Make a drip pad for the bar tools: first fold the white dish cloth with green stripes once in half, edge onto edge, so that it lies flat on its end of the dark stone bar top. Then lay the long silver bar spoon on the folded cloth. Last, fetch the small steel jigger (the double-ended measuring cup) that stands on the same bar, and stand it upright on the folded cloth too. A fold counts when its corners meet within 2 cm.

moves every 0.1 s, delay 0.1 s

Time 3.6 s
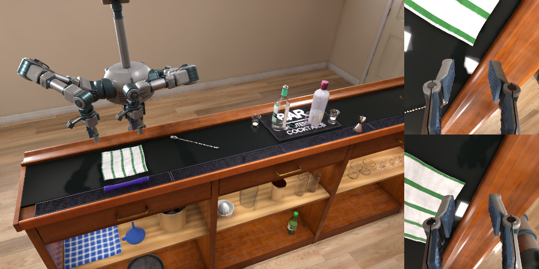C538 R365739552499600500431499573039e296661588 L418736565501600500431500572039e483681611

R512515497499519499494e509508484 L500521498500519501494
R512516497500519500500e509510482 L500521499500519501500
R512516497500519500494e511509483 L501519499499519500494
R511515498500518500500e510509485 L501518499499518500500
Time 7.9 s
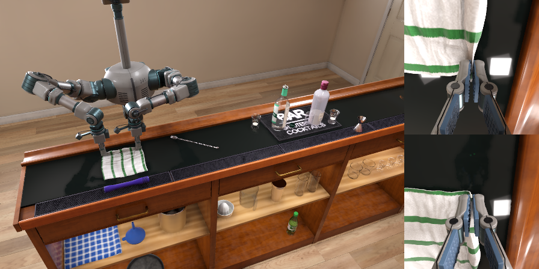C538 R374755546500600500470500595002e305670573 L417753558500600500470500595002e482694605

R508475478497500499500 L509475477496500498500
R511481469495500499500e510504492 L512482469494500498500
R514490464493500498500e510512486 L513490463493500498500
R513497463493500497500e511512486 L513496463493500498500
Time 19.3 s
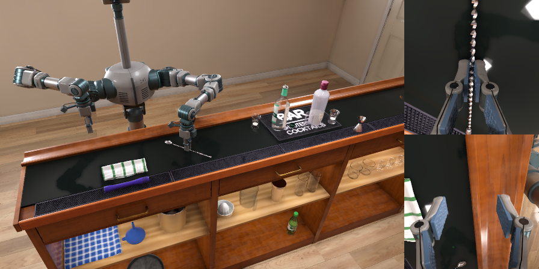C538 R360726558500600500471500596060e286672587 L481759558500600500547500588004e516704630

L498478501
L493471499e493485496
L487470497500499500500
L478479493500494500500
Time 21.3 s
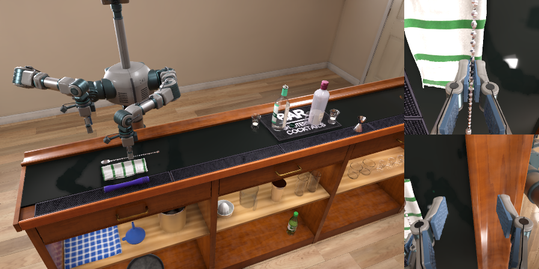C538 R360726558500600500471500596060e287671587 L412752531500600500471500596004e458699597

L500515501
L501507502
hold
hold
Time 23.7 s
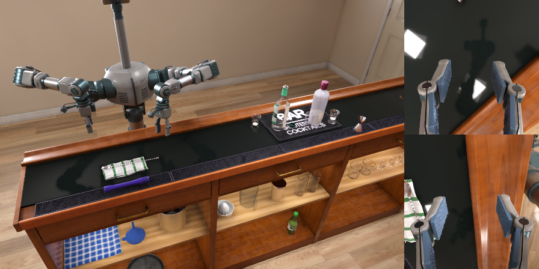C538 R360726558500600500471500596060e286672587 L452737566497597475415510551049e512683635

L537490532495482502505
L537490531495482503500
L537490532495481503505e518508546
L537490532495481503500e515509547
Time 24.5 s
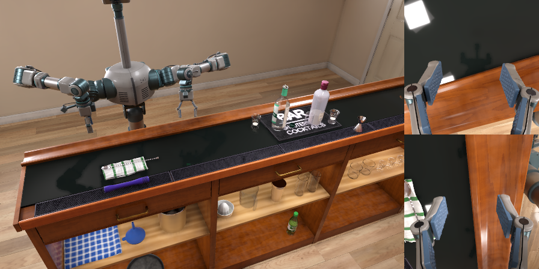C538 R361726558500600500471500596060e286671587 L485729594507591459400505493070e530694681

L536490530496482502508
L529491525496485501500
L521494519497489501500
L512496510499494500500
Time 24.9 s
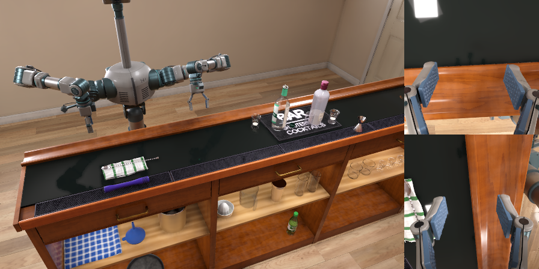C538 R361726558500600500471500596060e286671587 L499726605514588455404500471078e531703695

hold
hold
hold
hold
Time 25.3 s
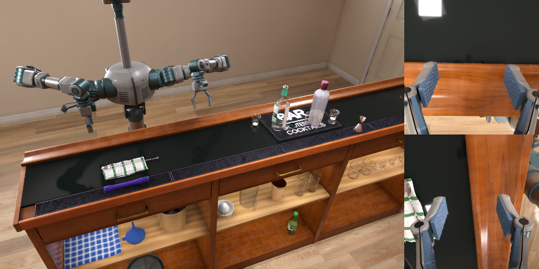C538 R361726558499600500471500596060e287671587 L501726607515588455405500467078e531704696

hold
L498498501
hold
hold
hold
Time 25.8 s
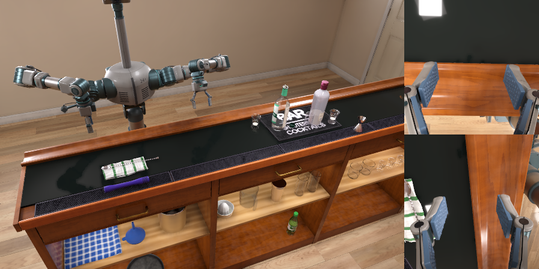C538 R361726558499600500471500596060e287671587 L501726607515588456405500467078e531704695

L499498501 B500501500
B500505500
L499498501 B501511500
B501517500
B501523500
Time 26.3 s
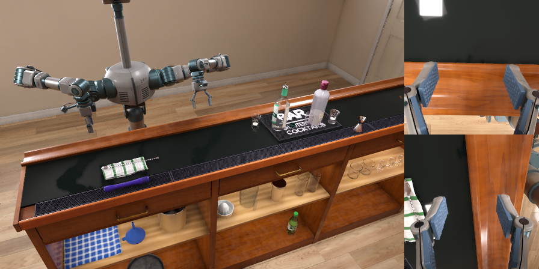C538 R361726558500600500471500596060e288671587 L501725607516588456405501467078e533703696

B502529500
B502534500
B502538500
B503543500
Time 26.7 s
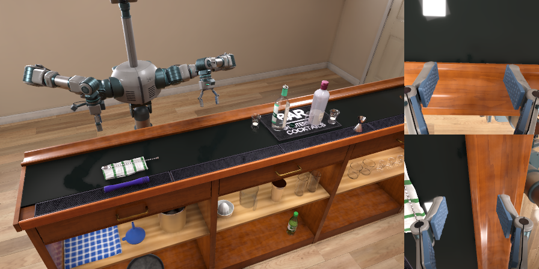C538 R375726563500600500471500596060e305670593 L515726612516588456406500467078e548704702

B503547500
B503552500
B503555500
B504559501
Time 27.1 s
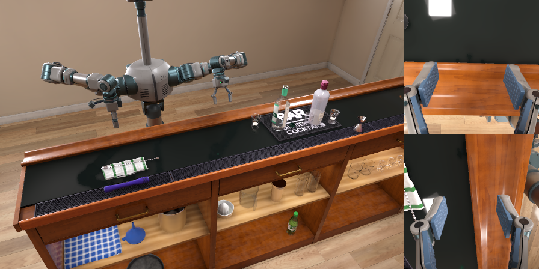C538 R392726569500600500471500596060e319671598 L532726618516588456406500467078e563704707

B504563501
B504567500
B504569500
B504570500
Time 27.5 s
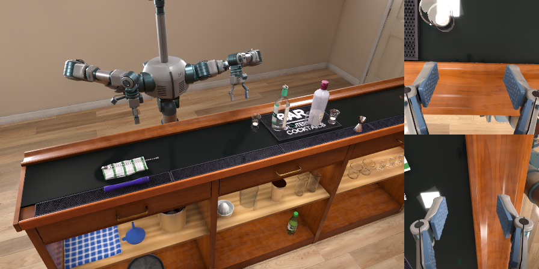C538 R421726579500600500471500596060e352671609 L561725628516588456406500467078e595704719

B504572500
B505573500
B505575500
B505575500
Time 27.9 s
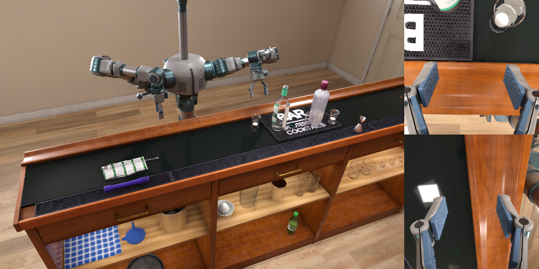C538 R447726589500600500470500596060e374671617 L587725638516588456406500467078e618704727

B504574501
B504574501
B504573500
B505571500
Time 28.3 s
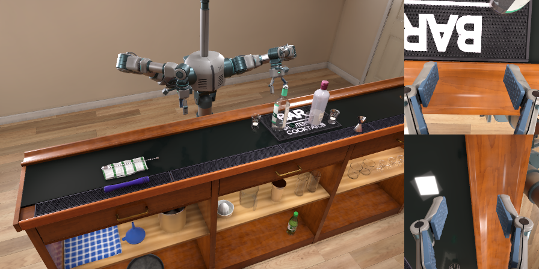C538 R482726601500600500470500596060e411671631 L622726650516588456406500467078e655703740

B504569500
B504568500
B504565500
B504561501
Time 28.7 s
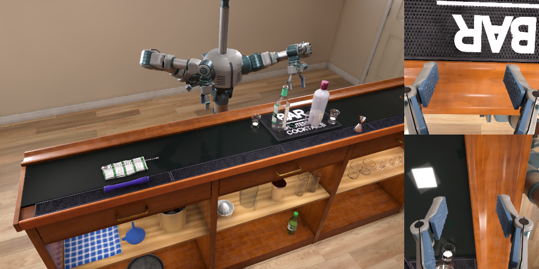C538 R507726610499600500470500596060e432671638 L647726659515588456406500467078e676703748

B503558501
B503554500
B503550500
B503546500
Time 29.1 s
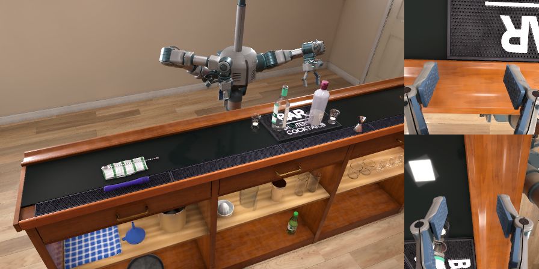C538 R531726619499600500470500595060e456671647 L671726668515588456406500467078e700703756

B503541500
B502536500
B502531500
B501525500
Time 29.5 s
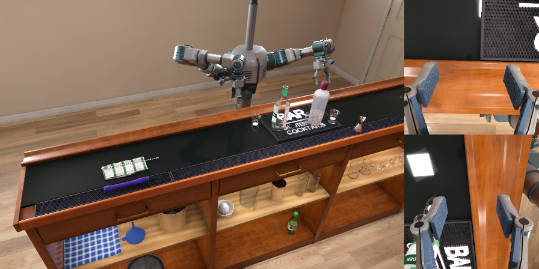C538 R550726625499600500470500595060e476672654 L690726674515588456406500467078e720703763

B501519500
B501514500
B501508500
hold
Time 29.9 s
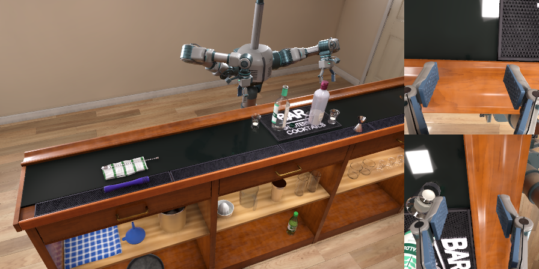C538 R557726628499600500470500595060e482672656 L697726677515588455406500467078e726703765

hold
hold
hold
hold
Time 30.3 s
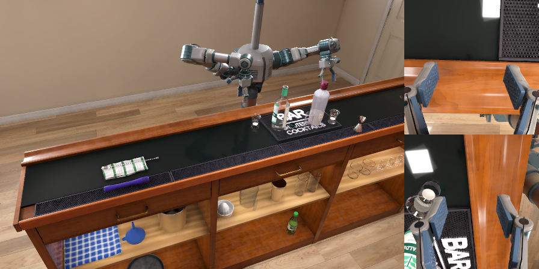C538 R556726627500600500470500595060e482672656 L696725677516588456406500467078e726703765

hold
L504500492
L508501481
L512503467
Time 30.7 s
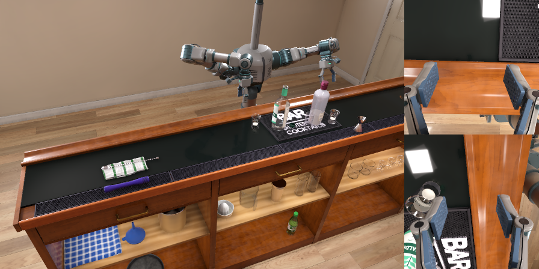C538 R557726628499600500470500595060e483671656 L697726675516588456406500467078e726703765

L516504457
L518504451
L519504450e498487464
L519505450e496487462
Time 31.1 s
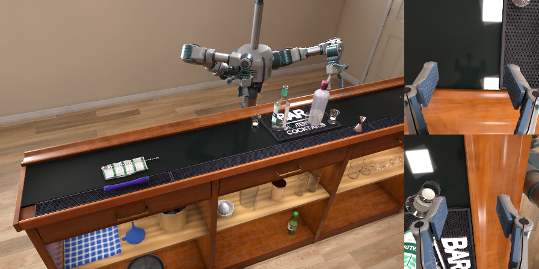C538 R557726628499600500470500595060e483671656 L705728655515589457406500467078e727697749

L519504450e495490462
L519504450
L520504450
L519505452
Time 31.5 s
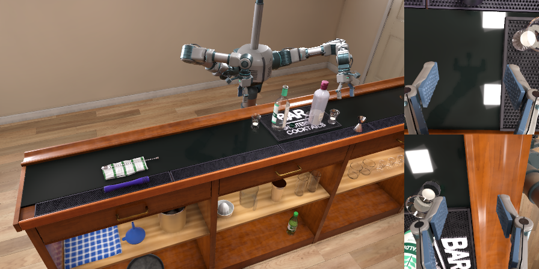C538 R557726628499600500470500595060e483671656 L713731636515589457406500467078e725694736

L518506455
L515506459e487499462
L513506464
L511505471
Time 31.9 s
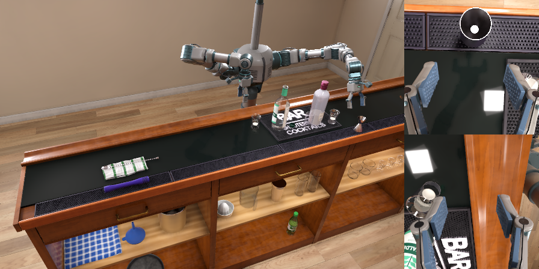C538 R557726628499600500470500595060e482671656 L720734616515589457406499467078e720694719

L508504478
L504501488
L501499497
hold
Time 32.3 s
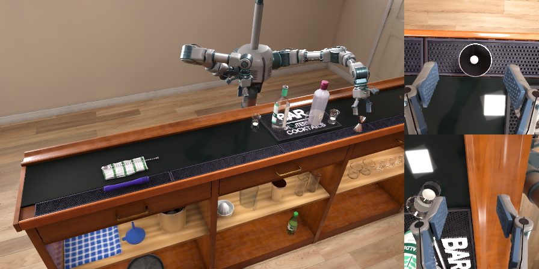C538 R557726627499600500470500595060e482671656 L724737606515589456406500467078e716696710

hold
hold
L500505498500499500495
L500511495500499500489
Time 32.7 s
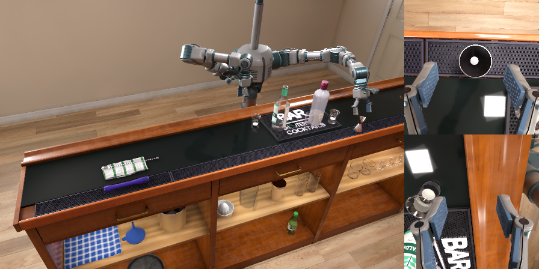C538 R557726628500600500470500595060e482671656 L724736606515588456406500467078e716696710

L500515494
L501515494500500500494
L501514494
L500512495
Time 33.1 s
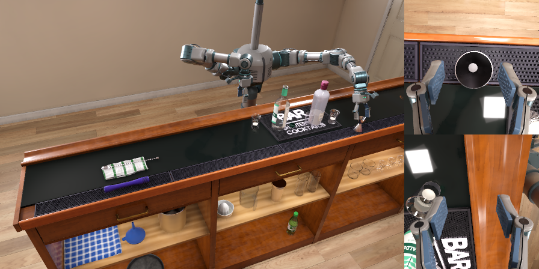C538 R557726628499600500470500595060e482671656 L725744603515589456406500466062e715700706

L500507498
hold
hold
L499498502499500500462
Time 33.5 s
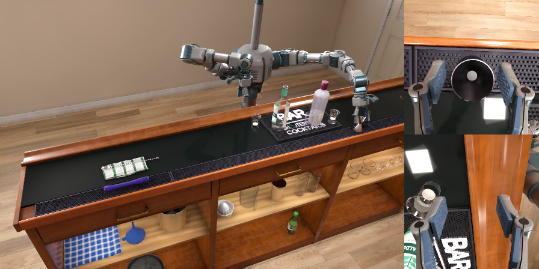C538 R557726628499600500470500595060e482671656 L725747601516589456406500466062e715701706

hold
hold
hold
hold
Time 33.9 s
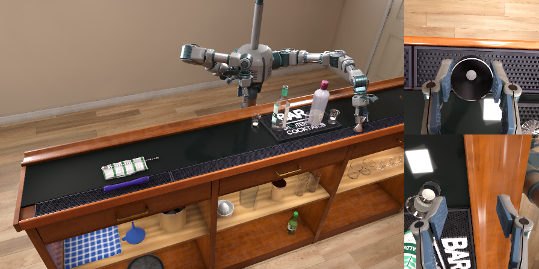C538 R557726628500600500470500595060e482671656 L725746602516588455406500466042e715701706

hold
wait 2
L499489503
L498479506
L495471514e501485509
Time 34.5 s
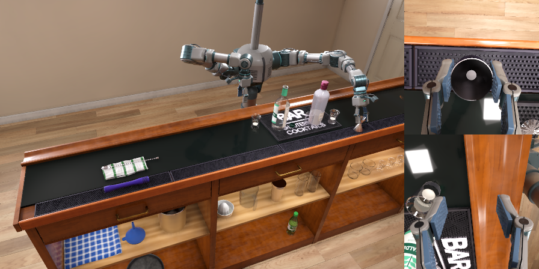C538 R557726627499600500470500595060e482671656 L724744602516588455406500466042e715699707

L491469525
L486475538
L483485547
L482490552
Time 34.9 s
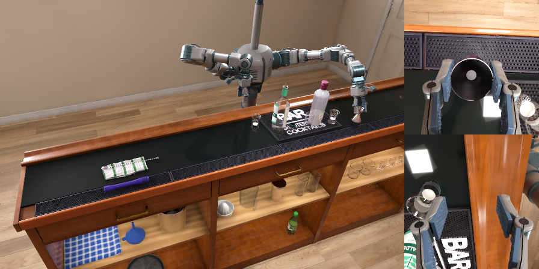C538 R557726628500600500470500595060e482671656 L720733614516588455406500466042e720694720

L482491552e512499541
L481492552e509499539
L481492552e507502537
L481491552e506505536
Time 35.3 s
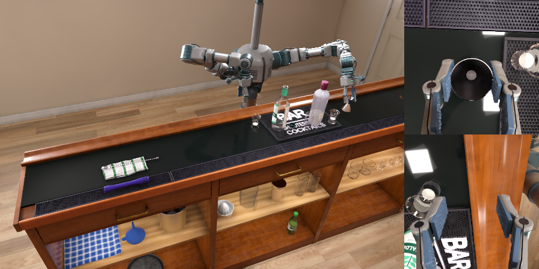C538 R557726628500600500470500595060e482672656 L712730636516588455406500466042e725695738

L481491551e505508536
L481492551e503509534
L481492551e501509533
L481491550
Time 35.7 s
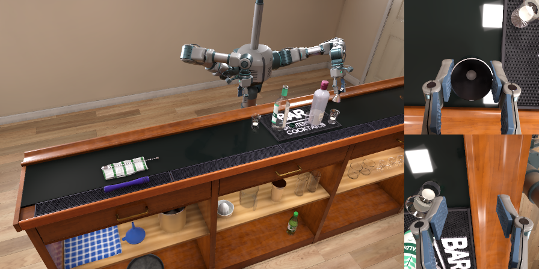C538 R557726628499600500470500595060e482671656 L705727657516588455406500466042e727699755

L482492547
L486494537
L490495526
L494497513
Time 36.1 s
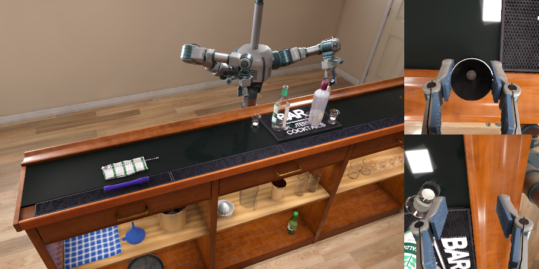C538 R557726628499600500470500595060e483671656 L699725673516588455406500466042e727702764

L498498505
hold
hold
B500499500
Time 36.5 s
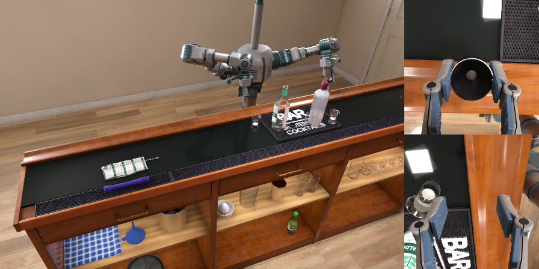C538 R557726628499600500470500595060e483671656 L698724677516588455406500466042e726703766

B500497500
B500493500
B499489500
B499484500
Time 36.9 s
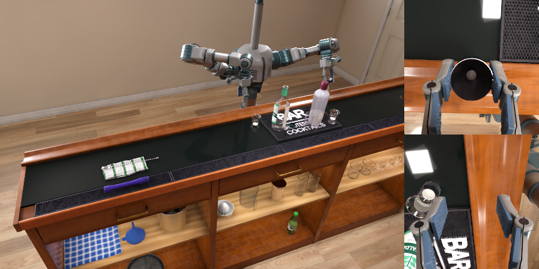C538 R556725627499600500470500595060e480672655 L697724676516588455406499466042e724703764

B499479500
B498474500
B498470500
B498466500
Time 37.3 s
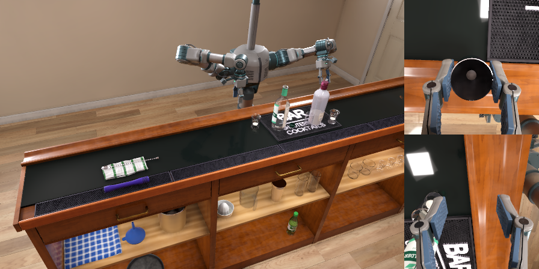C538 R547726624499600500470500595060e469672652 L687724673516588455406500466042e714703760

L497498500 B498462500
B497458499
B497454499
B496450500
